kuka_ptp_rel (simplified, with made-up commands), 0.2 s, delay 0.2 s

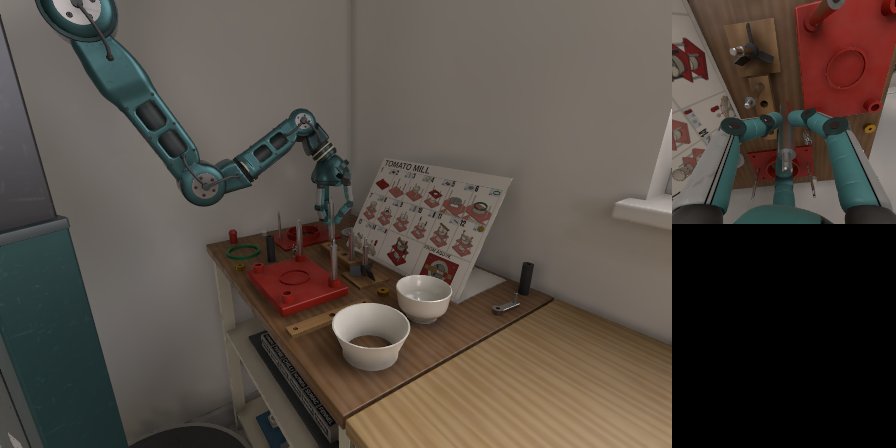R joints 32 20 102 -23 -88 -149, 439 -275 147, 0 0 -100, -35 94 0, 8, tips 0 -11 151, 13 7 151, -10 6 152. Torso joints 722. Base. Camera -310 -681 420, 84 44 -32, 46 -89 -1

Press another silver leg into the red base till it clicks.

PTP_REL {A1 -0.44, A2 -6.51, A3 7.90, A4 -0.26, A5 -1.42, A6 -0.19}
GRIP(40.9)
